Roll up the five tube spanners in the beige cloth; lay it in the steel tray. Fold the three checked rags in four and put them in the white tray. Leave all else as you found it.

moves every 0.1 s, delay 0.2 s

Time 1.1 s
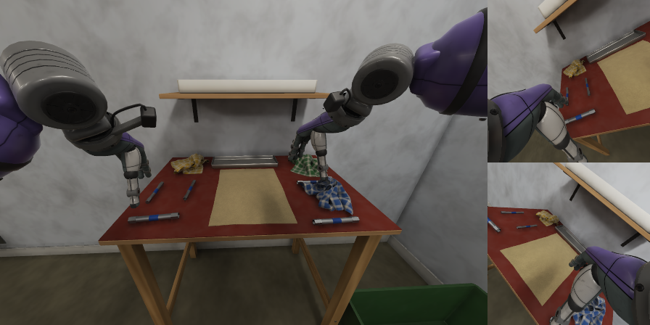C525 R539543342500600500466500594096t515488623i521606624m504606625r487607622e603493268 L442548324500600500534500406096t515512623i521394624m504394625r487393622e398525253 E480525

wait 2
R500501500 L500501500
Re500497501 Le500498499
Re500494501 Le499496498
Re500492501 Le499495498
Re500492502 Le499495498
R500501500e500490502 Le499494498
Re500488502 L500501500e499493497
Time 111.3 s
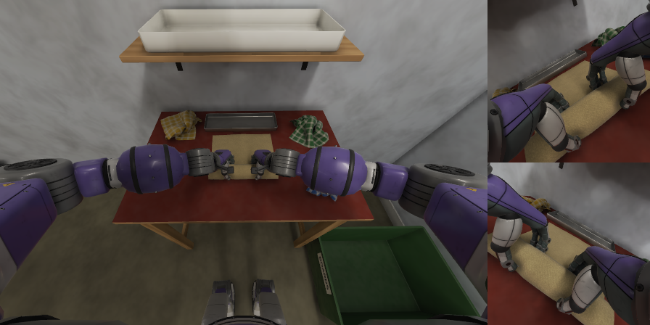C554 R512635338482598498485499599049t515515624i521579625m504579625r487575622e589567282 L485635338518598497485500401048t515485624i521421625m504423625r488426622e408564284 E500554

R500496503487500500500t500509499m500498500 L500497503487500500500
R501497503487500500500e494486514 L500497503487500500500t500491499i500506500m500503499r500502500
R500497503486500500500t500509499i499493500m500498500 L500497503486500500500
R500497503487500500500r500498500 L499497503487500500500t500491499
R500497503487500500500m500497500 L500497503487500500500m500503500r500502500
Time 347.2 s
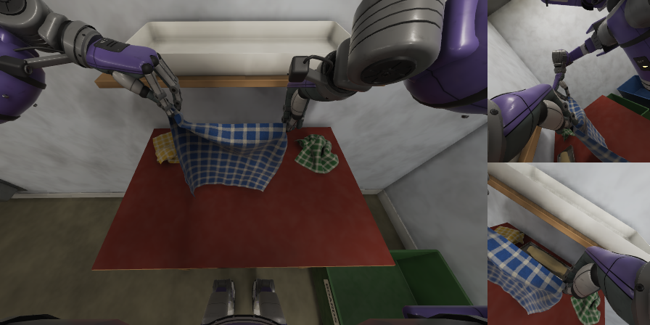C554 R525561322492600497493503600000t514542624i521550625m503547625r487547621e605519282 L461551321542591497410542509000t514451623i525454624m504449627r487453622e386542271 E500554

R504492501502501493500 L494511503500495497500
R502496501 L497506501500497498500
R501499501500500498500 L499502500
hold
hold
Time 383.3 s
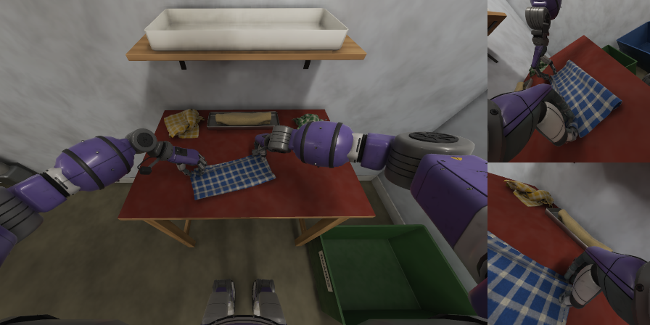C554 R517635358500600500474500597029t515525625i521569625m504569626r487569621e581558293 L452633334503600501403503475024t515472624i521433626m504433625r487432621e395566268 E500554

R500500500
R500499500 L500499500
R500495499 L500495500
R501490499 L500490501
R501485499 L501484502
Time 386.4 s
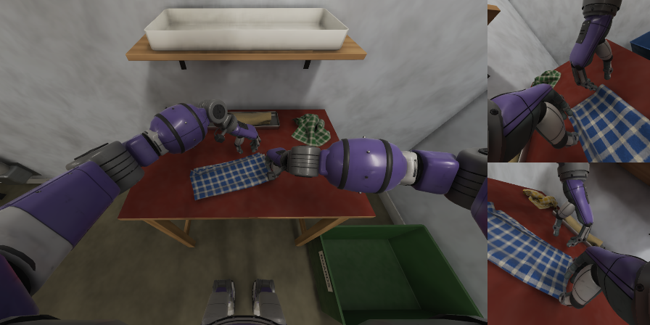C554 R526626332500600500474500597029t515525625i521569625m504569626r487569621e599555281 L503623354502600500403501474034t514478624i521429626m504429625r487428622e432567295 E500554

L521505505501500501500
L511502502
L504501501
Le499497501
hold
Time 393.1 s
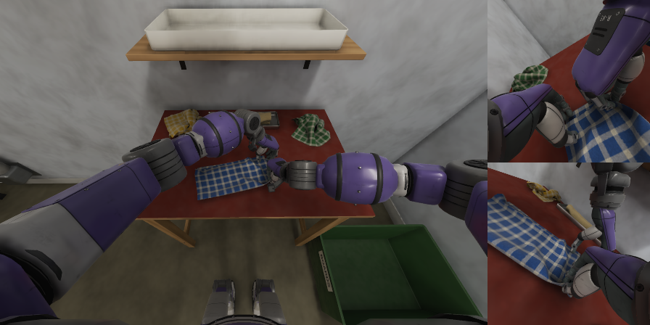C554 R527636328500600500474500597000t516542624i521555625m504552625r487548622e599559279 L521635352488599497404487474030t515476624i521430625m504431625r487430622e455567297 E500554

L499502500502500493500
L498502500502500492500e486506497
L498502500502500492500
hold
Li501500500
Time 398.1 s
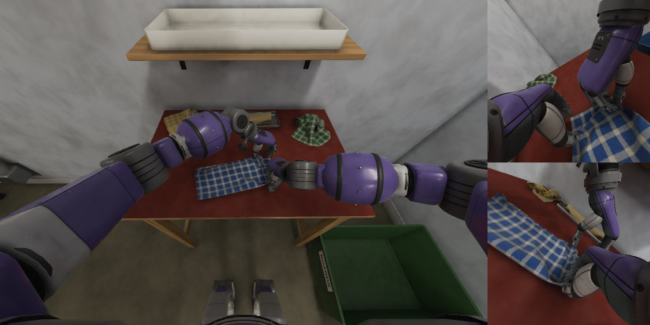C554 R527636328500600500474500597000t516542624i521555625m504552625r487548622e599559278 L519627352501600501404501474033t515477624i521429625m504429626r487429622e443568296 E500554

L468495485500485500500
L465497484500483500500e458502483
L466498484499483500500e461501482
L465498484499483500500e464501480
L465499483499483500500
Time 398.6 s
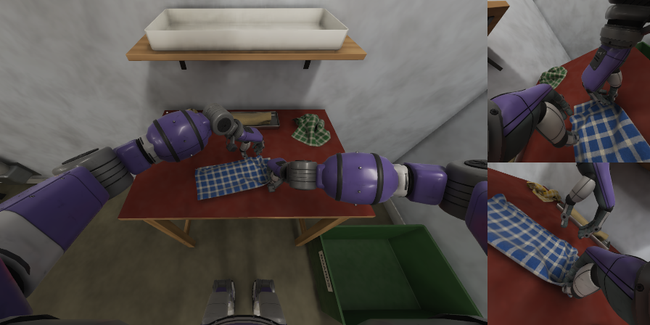C554 R527636328500600500474500597000t516542624i521555625m504552625r487548622e599559278 L505620346500600501412500452033t515477624i521429625m504429626r487429622e424568291 E500554

L466498484500483500500
L469499484500483500500
L472500485500483500500
L478503485499483500500
L483506485499483500500
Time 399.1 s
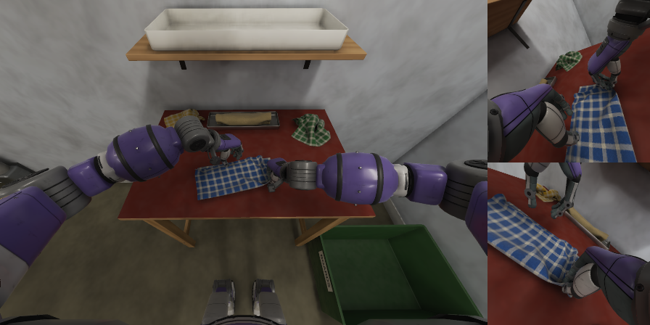C554 R527636328500600500474500597000t516542624i521556625m504552625r487548622e599559278 L487618338500600501431501428033t515477624i521429625m504429626r487429622e407569280 E500554

L486507486499483501500
L486506486500483501500
L487506486500483500500
L487507485500483500500
L486507486500483500500
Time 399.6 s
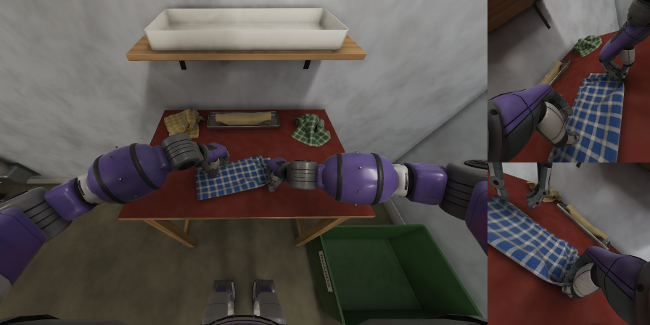C554 R527636328500600500474500597000t516542624i521556625m504552625r487548622e599559278 L478621330500600500457500410033t515477624i521429625m504429626r487429622e401572270 E500554

L487506486500484500500
L487506486500484500500
L487506486500483501500e499505489
L486507486500483501500
L486507486500483500500
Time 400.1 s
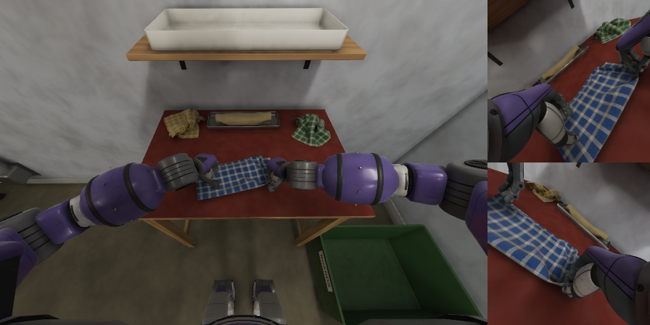C554 R527636328500600500474500597000t516542624i521556625m504552625r487548622e599559278 L470624323501600500486501401033t515477624i521429625m504429626r487429622e400576262 E500554

L486508485499483500500
L487506486499483500500
L490505488500486500500
L492504491500490501500
L496502496500495501500
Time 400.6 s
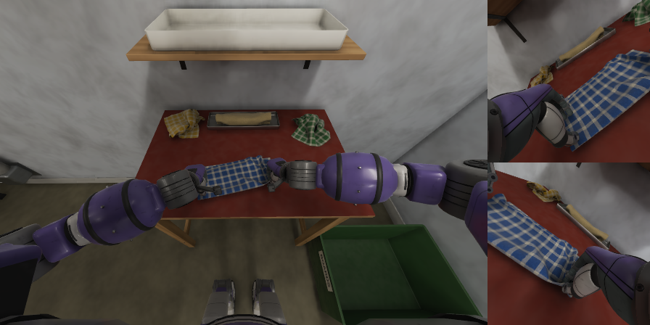C554 R527636328500600500474500597000t516542624i521556625m504552625r487548622e599560279 L464627316500600500513500401033t515477624i521429625m504429626r487429622e399580256 E500554

hold
hold
L500500500
hold
L500504499
L501509498
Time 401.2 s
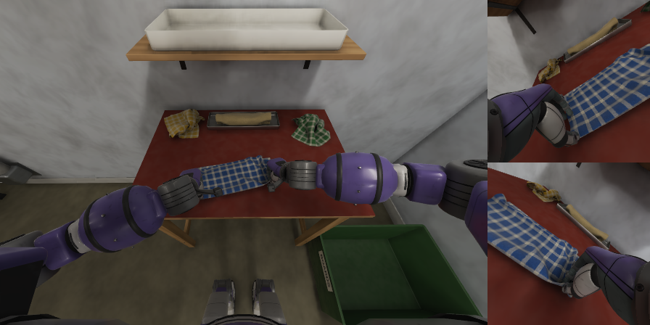C554 R527636328500600500474500597000t516542624i521556625m504552625r487548622e599560279 L461628313500600500526500403033t515477624i521429625m504429626r487429622e400581254 E500554

L501514497
L501517496
L501515496
L501511497
L501506499
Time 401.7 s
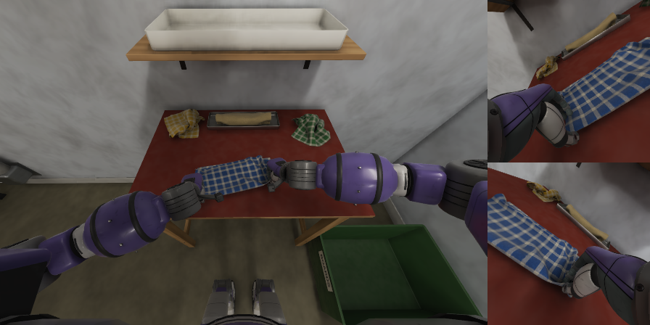C554 R527636328500600500474500597000t516542624i521556625m504552625r487548622e599559279 L461634312500600500526500403033t515477624i521429625m504429626r487429622e400582252 E500554

hold
L500501500
hold
Lt500497500i500502500m500503500r500503500
Lt500495500i500504500m500505500r500505500
L500500499t500495500i500504500m500505500r500505500e498498503
Lt500495500i500504500m500505500r500505500
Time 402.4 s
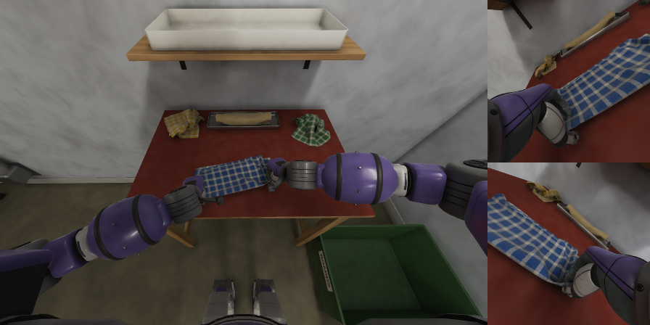C554 R527636328500600500474500597000t516542624i521556625m504552625r487548622e599560279 L462636311500600501526501403031t515476624i521430625m504430625r487430622e401583251 E500554

L500500499t500496500i500504500m500505500r500505500
L501500499t500496500i500504500m500505500r500505500
Lt500496500i500504500m500505500r500505500
L501500499t500496500i500504500m500505500r500505500
Lt500496500i500504500m500505500r500505500
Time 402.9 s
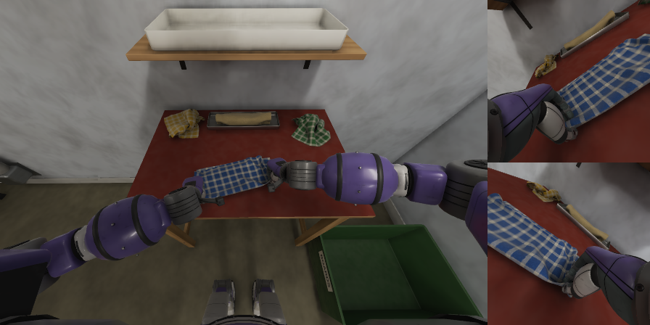C554 R527636328500600500474500597000t516542624i521556625m504552625r487548622e599559278 L462636311500600500526500403017t515469624i521436625m504438625r487438622e401582252 E500554

L500500499t500495500i500505500m500506500r500505500
L500500499t499495500i500505500m500506500r500505500
L500500499t499494499i500505500m500506499r500505500
Lt500494499i500505500m500506499r500505500
L500500499t500494500i500505500m500506500r500506500
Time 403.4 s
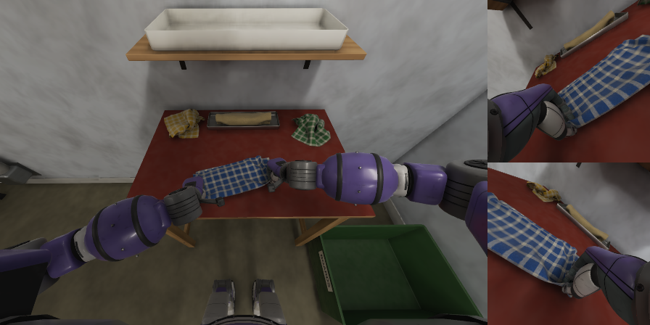C554 R527636328500600500474500597000t516542624i521556625m504552625r487548622e599559278 L462636310500600500525500403007t515465625i521442625m504444626r487445622e401583251 E500554

Li500506500r500505500
Lt500492499i500507499m500506499
Lt500497499i500508498
Lt501486496i499508497m501506497
Lt502477492i498512495m501508496
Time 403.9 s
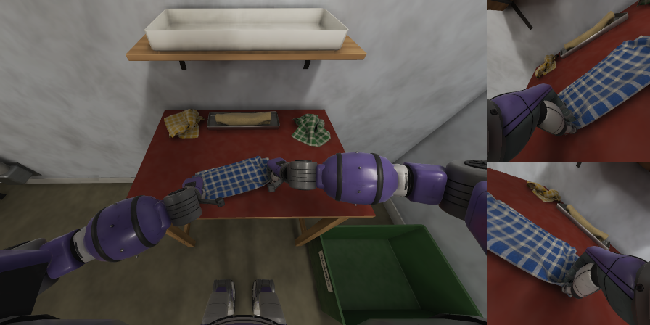C554 R527636328500600500474500597000t516542624i521556625m504552625r487548622e599559279 L462636310500600500526501403000t515463626i522447627m504449627r487452622e400583251 E500554

Lt503470488i498514494m501509495
hold
R500498500 L500498500
R500494500501500500500 L500494501
R499488501 L500488502501500500500
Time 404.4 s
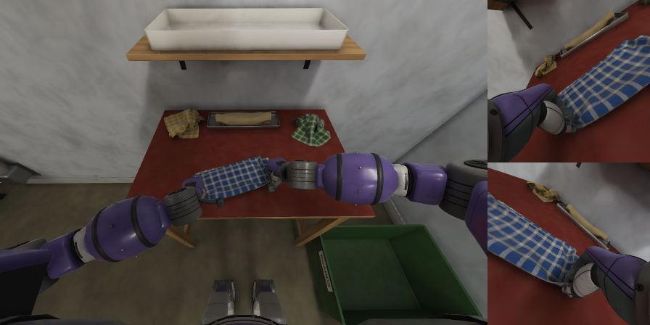C554 R527636328500600500474500597000t516542624i521556625m504552625r487548622e599559279 L462636310500600500526500403000t515462626i522448626m503450627r487453622e400583251 E500554

R499482502502500500500 L500482502502500500500
R499479502502500501500 L500480502503500501500
R499479501502500501500e505490501 L500480502
R499482501502500501500e504491502 L500483502502500501500
R499486501e502493501 L500487501
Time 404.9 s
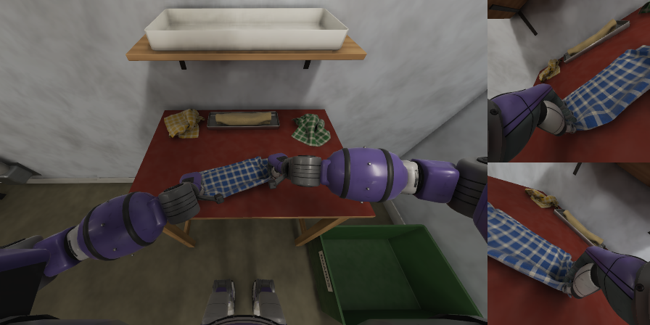C554 R526628328499600503474497597000t516542624i521556625m504552625r487548622e601557278 L462628311499600503526504403000t515462626i523448626m503450626r487453622e400582252 E500554

R500492501501500500500e501497500 L500492501
hold
R500501499
hold
hold
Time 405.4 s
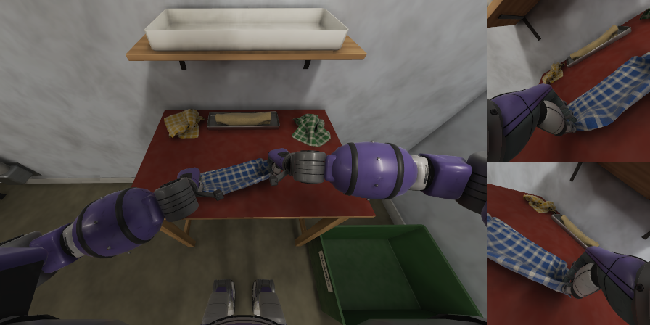C554 R526623329499600505474495596000t516542624i521556625m504552625r487548622e602554278 L462623311499600505526505403000t515462626i523448626m503450626r487453622e399581253 E500554

R501495500500502500500 L500495502501501500500
R502489499501503500500 L500489505501503500500
R504482499501504500500 L500482508501504500500
R504477499501505500500 L499477510501505500500
R504474499501506500500 L499474511501506500500
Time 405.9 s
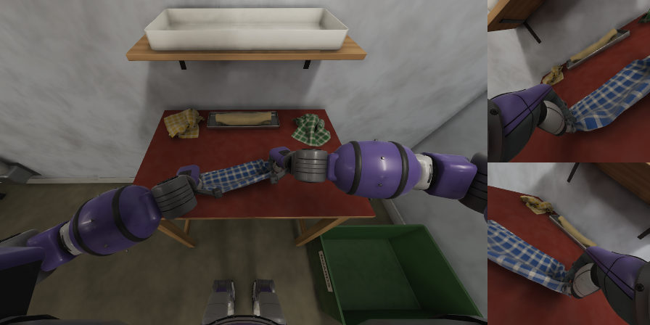C554 R526620328499600506477494597000t516542624i521556625m504552625r487548622e602554278 L462620313499600506523506403000t515462626i523448626m503450626r487453622e399580254 E500554

R505474497501507500500 L500474512501507500500e494487513
R506475496501507500500 L502475512501507500500e496487514
R507476495501508500500 L503475513502508501500
R508476493502508500500 L504475514502508500500t503473489
R508477492501508500500e504490499 L505477514501508500500
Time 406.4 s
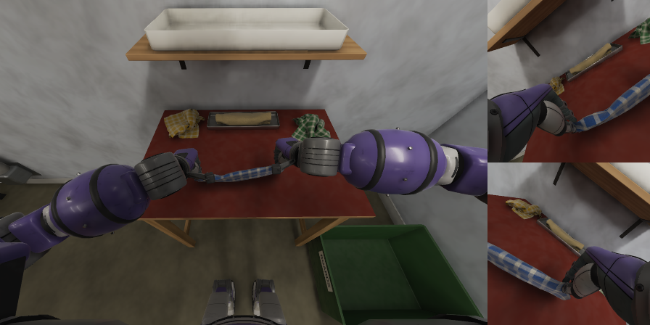C554 R529608327499600508487492599000t516542624i521556625m504552625r487548622e605550278 L462608318499600508513508401000t515462626i523448626m503450626r487453622e397575260 E500554

R507481493501507500500e503490500 L504481511501507500500
R505486495501506500500 L504486508501506500500
R503494497 L502493504
hold
hold
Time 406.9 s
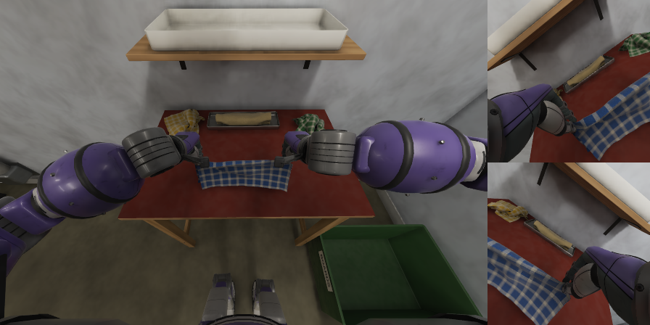C554 R533597324500599510501490599000t516542624i521556625m504552625r487548622e607546277 L464597325500599510499510401000t515462626i523449626m503450626r487453622e396570265 E500554

hold
hold
B493500500
B480500499
B464500499
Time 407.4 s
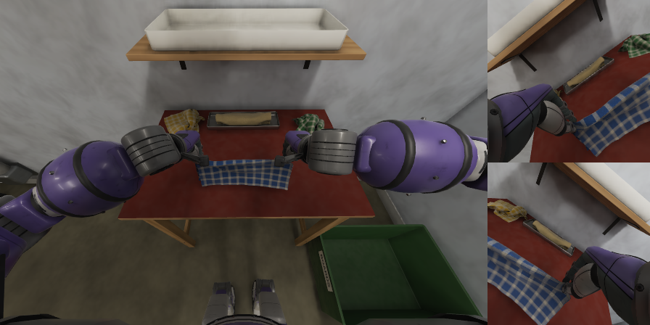C554 R533597324500599510501490599000t516542624i521556625m504552625r487548622e607546277 L464597325500599510499510401000t515462626i523449626m503450626r487453622e396570266 E500554

B451500499
B442500499
B441500498
B448500498
B459500499
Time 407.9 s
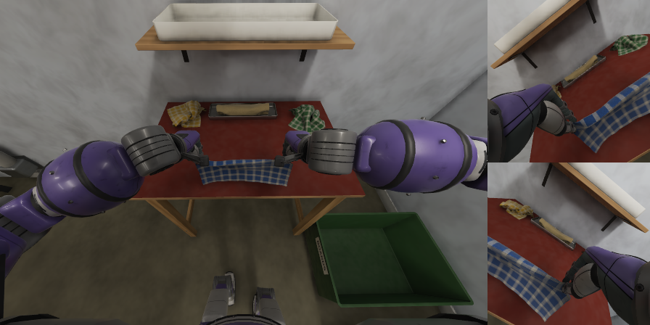C554 R533597324500599510501490599000t516542624i521556625m504552625r487548622e607546281 L464597325500599510499510401000t515462626i523449626m503450626r487453622e396570269 E500554

B473500499
hold
hold
hold
hold
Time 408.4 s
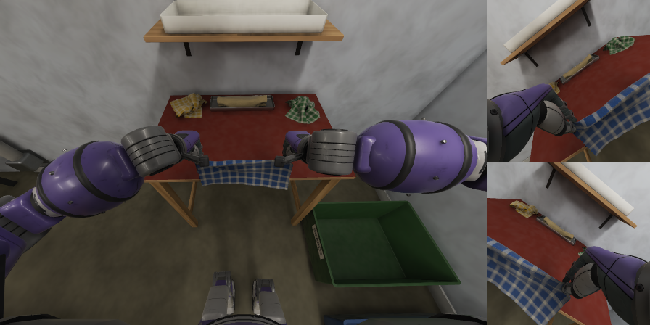C554 R533597325500599511501489599000t516542624i521556625m504552625r487548622e607546278 L464597325500599511499511401000t515462626i523449626m503450626r487453622e396570267 E500554

hold
hold
hold
hold
hold
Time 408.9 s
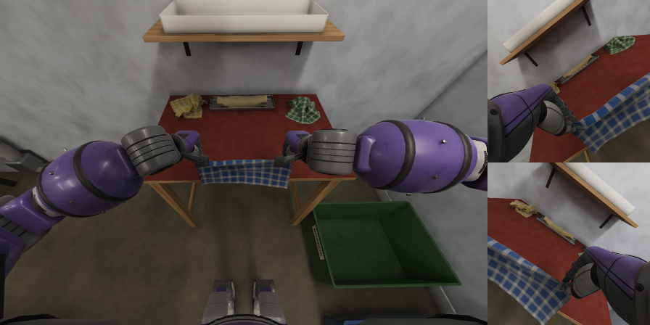C554 R533597324500599510501490599000t516542624i521556625m504552625r487548622e607546278 L464597325500599510499510401000t515462626i523449626m503450626r487453622e396570266 E500554

hold
hold
hold
hold
hold
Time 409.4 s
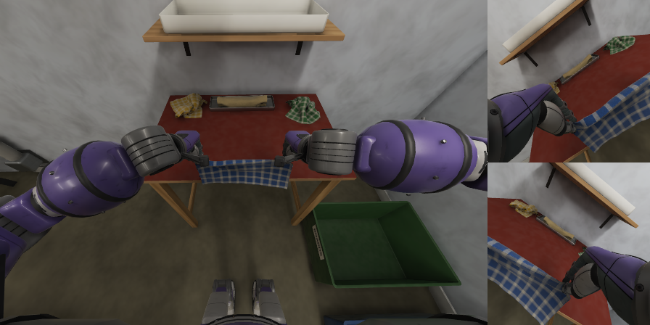C554 R533597324500599510501490599000t516542624i521556625m504552625r487548622e607546277 L464597325500599510499510401000t515462626i523449626m503450626r487453622e396570266 E500554

hold
hold
hold
hold
hold
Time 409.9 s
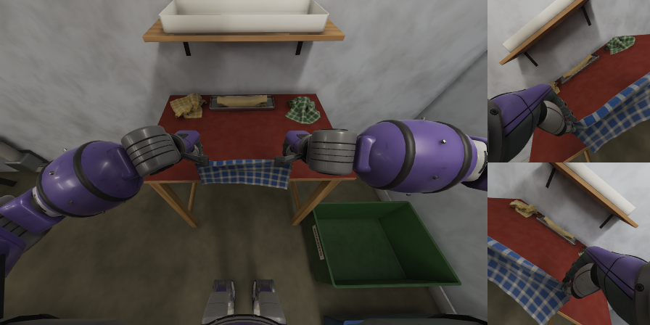C554 R533597324500599510501490599000t516542624i521556625m504552625r487548622e607546277 L464597325500599510499510401000t515462626i523449626m503450626r487453622e396570266 E500554

hold
hold
hold
hold
hold
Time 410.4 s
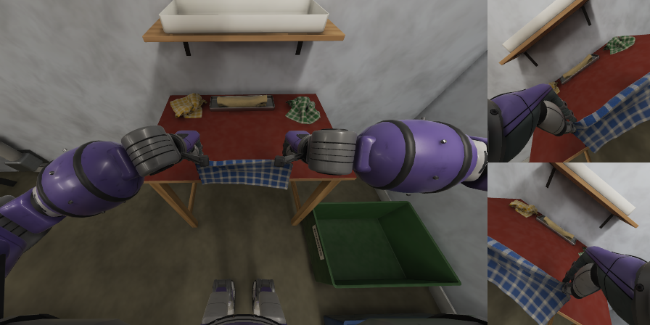C554 R533597324500599510501490599000t516542624i521556625m504552625r487548622e607546277 L464597325500599510499510401000t515462626i523449626m503450626r487453622e396570266 E500554

hold
hold
hold
hold
hold
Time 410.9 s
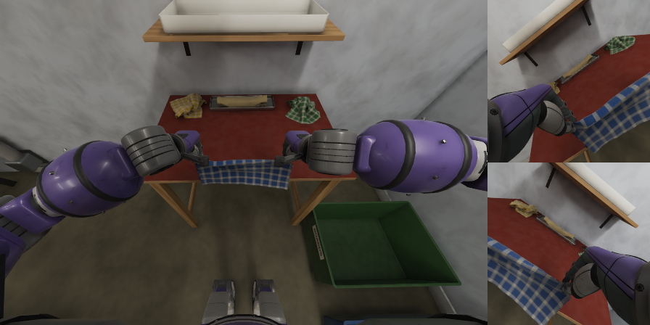C554 R533597324500599510501490599000t516542624i521556625m504552625r487548622e607546277 L464597325500599510499510401000t515462626i523449626m503450626r487453622e396570266 E500554

hold
hold
hold
hold
R500504497499500500500 L500504497499500500500
R500509494498499500500 L500509493498499500500
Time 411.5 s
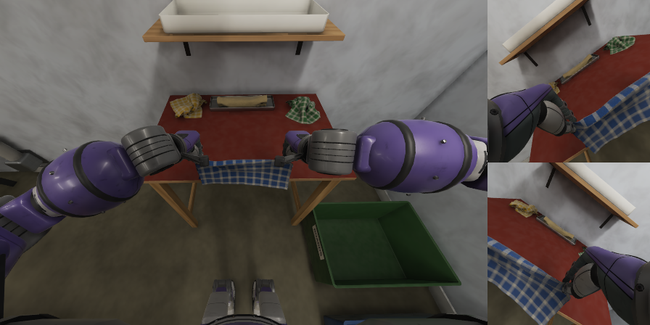C554 R533597324500599510501490599000t516542624i521556625m504552625r487548622e607546277 L464597325500599510499510401000t515462626i523449626m503450626r487453622e396570266 E500554

R500516492496498500500 L499515489497499500500
R500520491496499500500 L499518488496499500500
R500524493496499500500 L500522490496499500500
R500525496497499500500 L500524494497499500500
R500525498497500500500 L500525498497500500500
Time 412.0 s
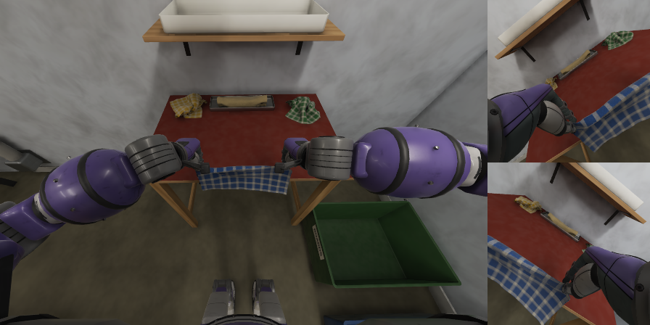C554 R533602322500600506499494600000t516542624i521556625m504552625r487548622e607548276 L464602321500600507501507400000t515462626i523449626m503450626r487453622e396572263 E500554

R500525500 L500526500497500500500
R500523505499500500500e495506502 L500524503
R500521509500500500500 L500521508500500500500
R500516515502500500500 L500518514502500500500
R500515518503500500500 L500516519503500500500
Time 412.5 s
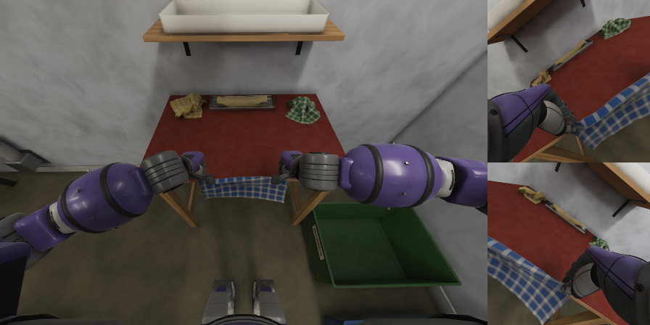C554 R533616320500600501499499600000t516542624i521556625m504552625r487548622e605553275 L464616319500600501501501400000t515462626i523449626m503450626r487453622e397575260 E500554

R500513521504500500500 L500514521504500500500
R500513522504500500500 L499513522504500500500e505502506
R500512522504500500500 L499512522504500500500
R500512523504500500500 L499512523504500500500
R500511523504500500500 L500511522504500500500
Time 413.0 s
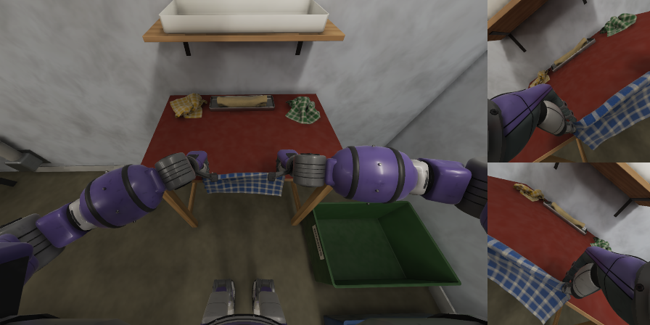C554 R533624330500600506499494600000t516542624i521556625m504552625r487548622e602556277 L464624329500600505501505400000t515462626i523449626m503450626r487453622e400578261 E500554

R500511523504500500500e492504506 L500511523505500500500
R500510522504500501500e492503506 L500510524505500500500
R500509524505500500500e491504506 L500509524504500500500
R500508524505500500500 L500508525504500500500
R500508523504500500500 L500508523504500500500
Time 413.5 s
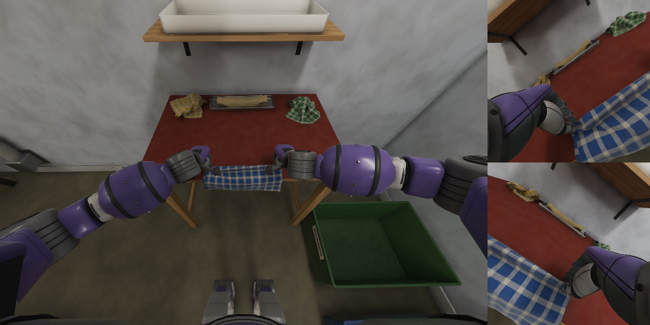C554 R533630342500599513499487599000t516542624i521556625m504552625r487548622e597559280 L464630341500599513501513401000t515462626i523449626m503450626r487453622e404580264 E500554

R500507519503500500500 L499507519504500500500
R500505514503500500500 L499505514503500500500
R500502508 L499503508
hold
hold
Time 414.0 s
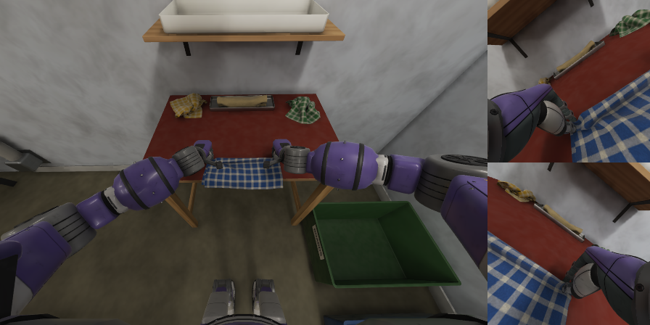C554 R533634353500598519498481598000t516542624i521556625m504552625r487548622e593562283 L464634352500598519501519402000t515461626i523448626m503450626r487453622e409581267 E500554

hold
hold
hold
hold
hold
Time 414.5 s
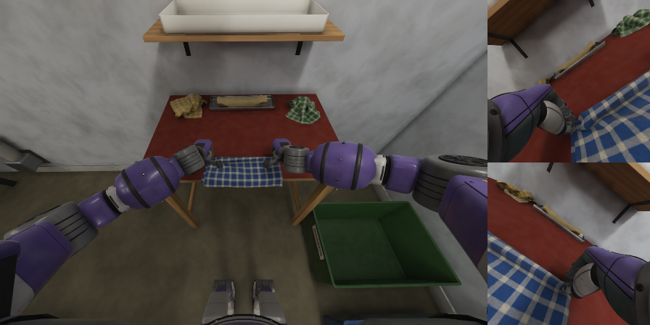C554 R532634354500598520498480598000t516542624i521556625m504552625r487548622e592562283 L464634353500598519501519402000t515461626i523448626m503450626r487453622e410582268 E500554

hold
hold
hold
R500501501498500500500 L500501500498500500500
R500501502495500500500 L500501501495500500500
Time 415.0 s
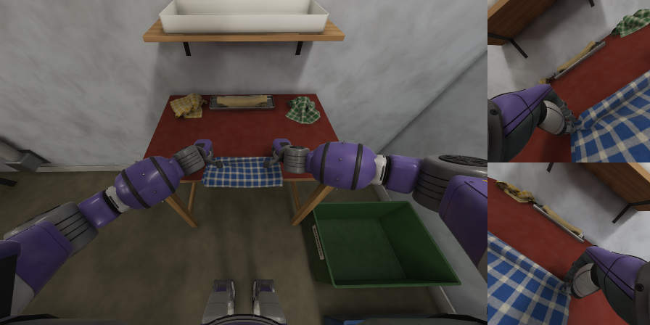C554 R533634354500598520498480598000t516542624i521556625m504552625r487548622e592562283 L464634353500598519501519402000t515461626i523448626m503450626r487453622e410582268 E500554

R500502503491500500500 L501502502491500500500
R500504503488500500500 L501504502489500500500
R499504503487500500500 L500505501488500500500
R499504503488500500500e491490513 L500504501487500500500
R500502502488500499500t502521491 L500504499487500500500
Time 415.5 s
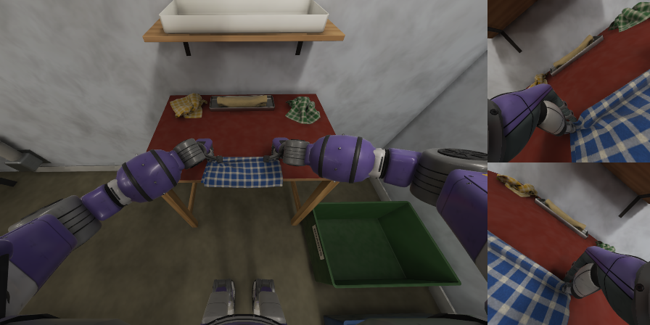C554 R533635355500600509499491600000t516542624i521556625m504552625r487548622e591560286 L464635353500600509502509400000t515461626i523448626m503450626r487453622e411580271 E500554

R500501502487500499500 L500503497487500500500
R500501501487500500500 L500502496487500500500e504492512
R500501501488500500500 L500502495488500500500
R500500501490500500500 L500502496490500500500
R500499500493500500500 L500501497493500500500
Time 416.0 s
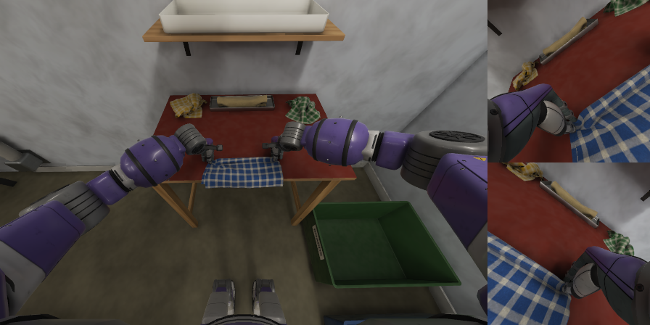C554 R532636354500599486499514599000t516542624i521556625m504552625r487548622e586555292 L464635352500599486502486401000t514461626i523448626m503450626r487453622e414577278 E500554

R500500500 L500501498496500500500
L499501499
hold
hold
hold
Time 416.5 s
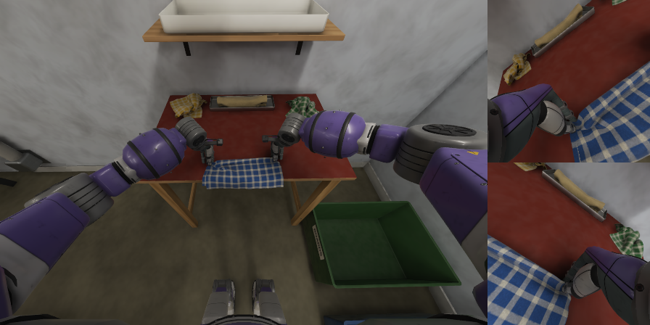C554 R532636354500597475499525597000t516542624i521556625m504552625r487548622e583554294 L464636350500597475502475403000t514461626i523448626m503450626r487453622e416575281 E500554

R500499501t501514494i500492497m500498498r500504500 L499500501t502481492i498508496m501503497r500496500
R500499502t500497499i500504499m500509500r499515501 L499500502t501499497i499494499m500491499r499485501
R500499503t499482500i500514500m500517500r499525502 L500500503t501514499i499482500m501482499r499474502
R500499502t499478500i500516500r500518500 L500499503t501519499i499480500r500481500
R500498502i500514500m500513500r501509498 L500498503t500519501i499483500m501485500r501491498
R500498502t500491500i500506500r501504498 L500498502t500509500i499493499m500492500r501496498
R500499503 L500499502m500496500
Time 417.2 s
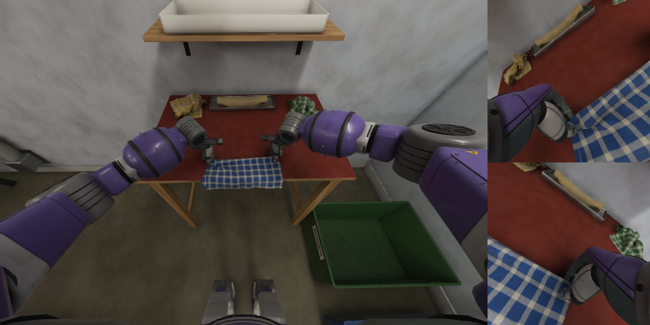C554 R532635355500597475499525597022t515530624i521567625m504566625r486569623e583554294 L464635351500597475502475403021t515470624i522434626m504435625r487431623e416575281 E500554

L500499502t500499500
R500499502 Li500501500
hold
Rt500501500
hold
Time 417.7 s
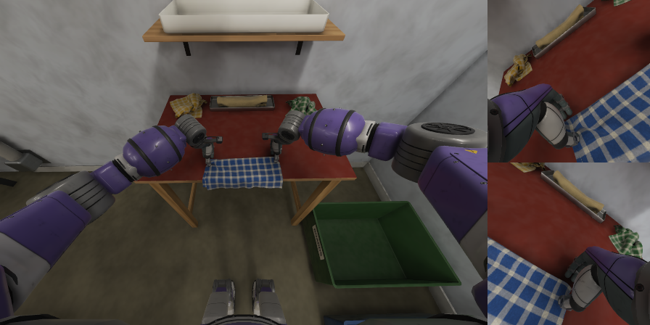C554 R532635356500597475499525597037t515521624i521573625m504572625r487573621e583554294 L464635352500597475502475403037t515479624i521427625m504427625r488427621e416575281 E500554

hold
hold
R500496500501500500500 L500496502501500500500
R500491502503500500500 L500490503503500500500
R500484504505500500500 L499484505505500500500
